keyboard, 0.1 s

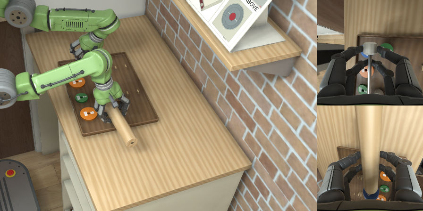R -17 1170 1108, 26 96 6, -86 26 -45, 38, tips 18 -26 146, 18 27 146, -18 27 146, -18 -26 146. L -176 1189 1429, -42 88 22, 86 30 41, 26, tips 19 21 146, 18 -22 146, -18 -4 144, -18 2 145. Base. Camera 1272, 8 71 70, 99 -12 0

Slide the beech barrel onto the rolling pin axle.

R> f1 w1 x15 L> x15
